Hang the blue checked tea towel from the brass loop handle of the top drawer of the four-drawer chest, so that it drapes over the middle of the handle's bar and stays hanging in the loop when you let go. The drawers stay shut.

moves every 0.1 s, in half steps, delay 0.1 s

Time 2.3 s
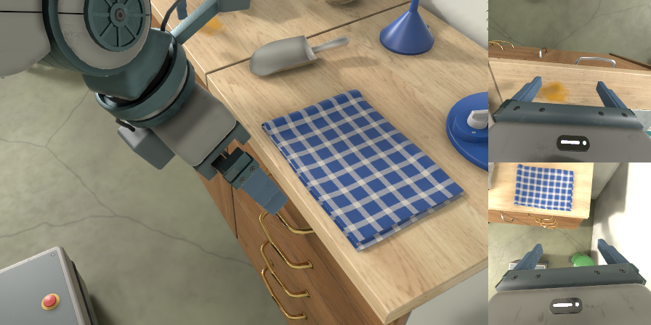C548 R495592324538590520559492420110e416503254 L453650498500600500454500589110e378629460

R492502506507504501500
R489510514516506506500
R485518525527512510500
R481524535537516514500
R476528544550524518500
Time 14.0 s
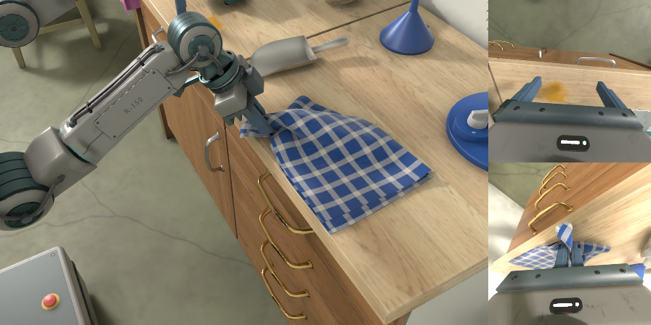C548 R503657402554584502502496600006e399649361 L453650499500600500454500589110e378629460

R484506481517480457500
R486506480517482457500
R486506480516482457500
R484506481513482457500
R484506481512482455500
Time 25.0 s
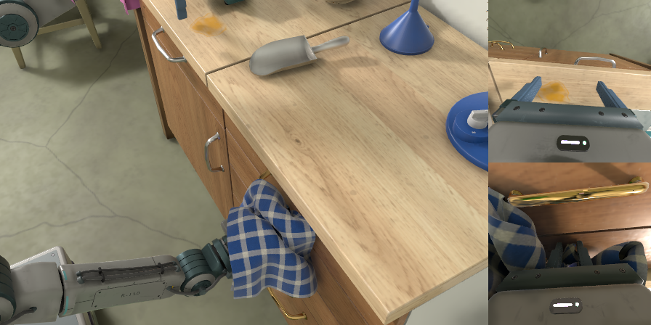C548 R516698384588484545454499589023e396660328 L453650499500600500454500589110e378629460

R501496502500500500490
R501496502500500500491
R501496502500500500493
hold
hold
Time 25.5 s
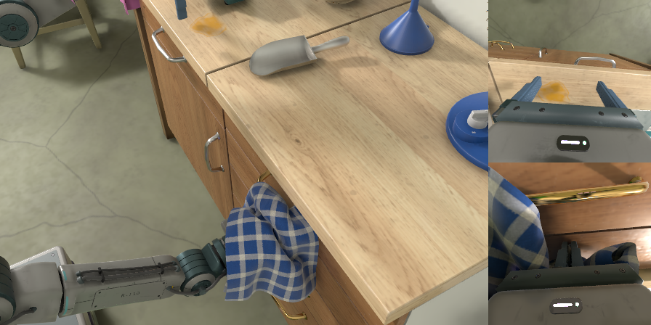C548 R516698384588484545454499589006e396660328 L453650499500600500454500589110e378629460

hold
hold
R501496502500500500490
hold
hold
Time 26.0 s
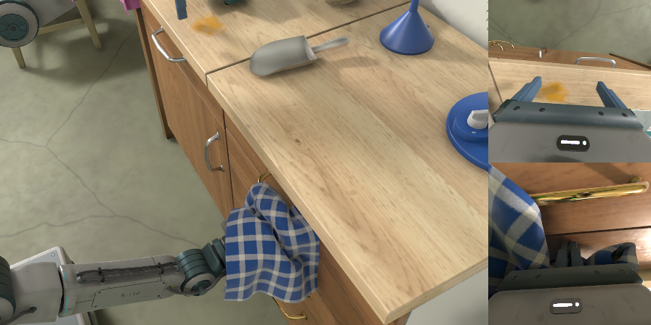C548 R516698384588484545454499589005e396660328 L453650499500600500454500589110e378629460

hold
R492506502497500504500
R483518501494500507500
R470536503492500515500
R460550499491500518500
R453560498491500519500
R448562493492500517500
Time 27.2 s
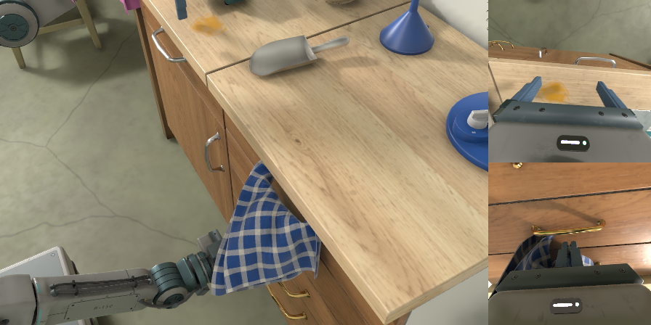C548 R501716381589500546454500589005e386663325 L453650499500600500454500589110e378629460

R486548493
R492532497
hold
hold
R497498499
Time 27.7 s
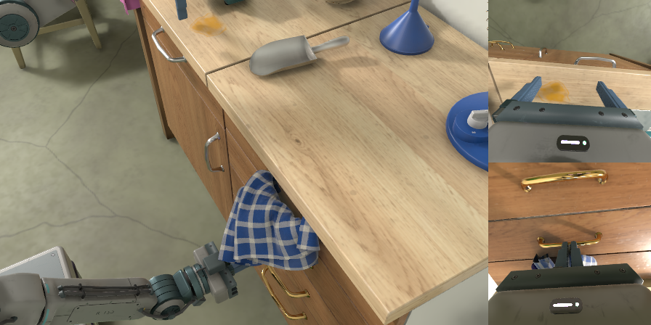C548 R499723381589500546454500589005e389662327 L453650499500600500454500589110e378629460

hold
hold
hold
hold
hold
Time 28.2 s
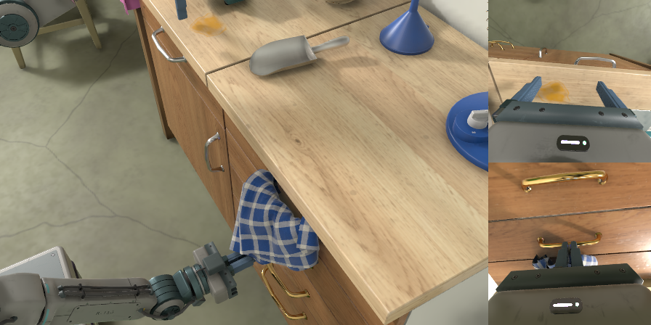C548 R499723381589500546454500589005e389662327 L453650499500600500454500589110e378629460

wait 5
R497498499500500500510
R497498499500500500526
R496500500
R496502500500500500540
R493502499500500500540
R493502499500500500540
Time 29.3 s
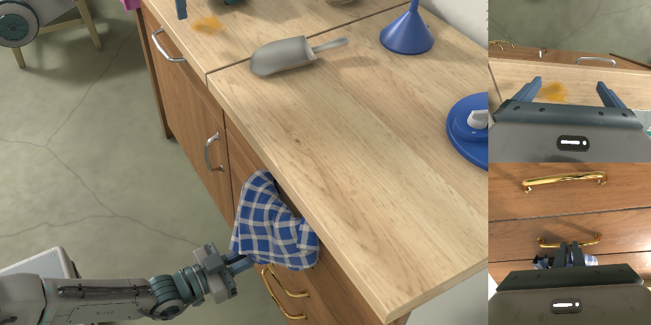C548 R499724381589500546454500589032e389662327 L453650499500600500454500589110e378629460

R488502499500500500527
R480502496500500500510
R465504492501500497500
R448506489
R430504486
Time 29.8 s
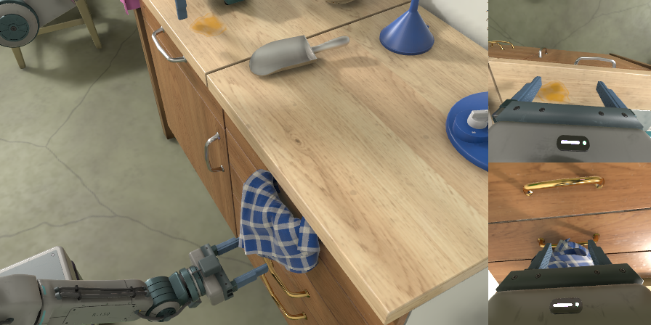C548 R496725380589500546454500589071e386663326 L453650499500600500454500589110e378629460

R414502485501500497500
R396494485503500496500
R383484482502500495515
R380468479
R386456474501500497522
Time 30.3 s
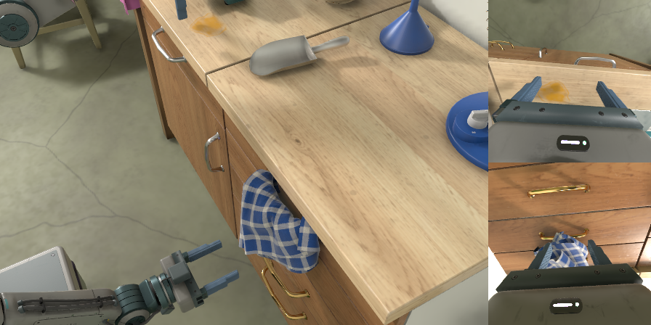C548 R478725377589498546454500589071e365666320 L453650499500600500454500589110e378629460

R407452475
R430458477
R458472486
R479484492
hold
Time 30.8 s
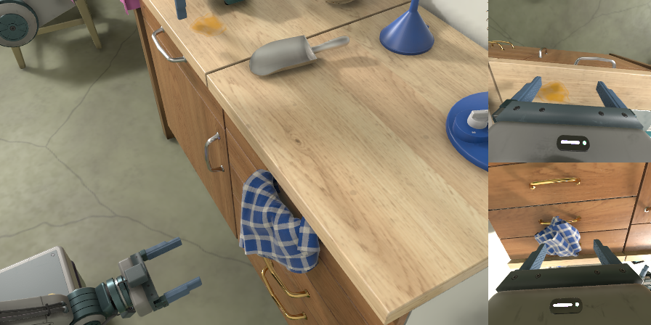C548 R462717373589497546454500589093e349665313 L453650499500600500454500589110e378628460

hold
hold
hold
hold
hold
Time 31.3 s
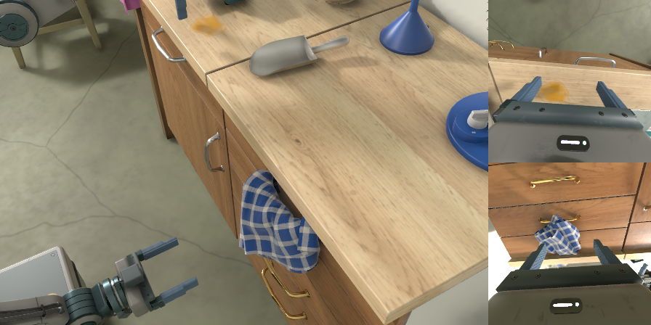C548 R462717372589497546454500589093e348665313 L453650499500600500454500589110e378628460

hold
hold
hold
hold
hold
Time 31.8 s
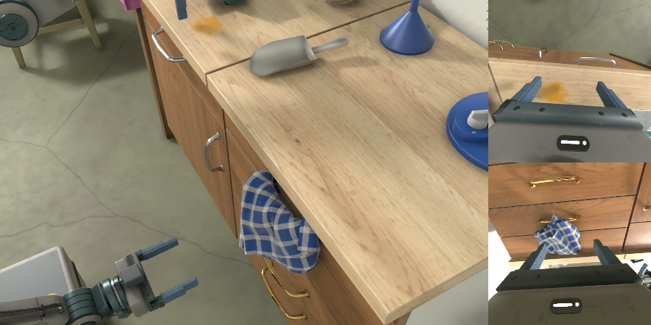C548 R462717372589497546454500589093e348665313 L453650499500600500454500589110e378628460

done
